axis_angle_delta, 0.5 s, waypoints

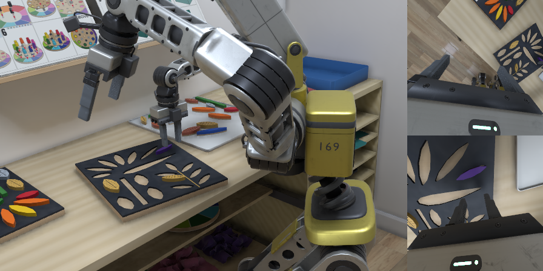R 411 -208 76, 1 0 -100, -62 -79 -1, 40. L 365 319 386, 40 -2 -91, -5 -100 0, 110. Base. Camera -46 1120 668, 24 -89 -38, -97 -23 -7

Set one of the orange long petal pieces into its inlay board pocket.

right position: -9.1 -17.4 0.0; rotation: -0.61 0.50 0.61 0.9
left position: 0.0 0.0 0.0
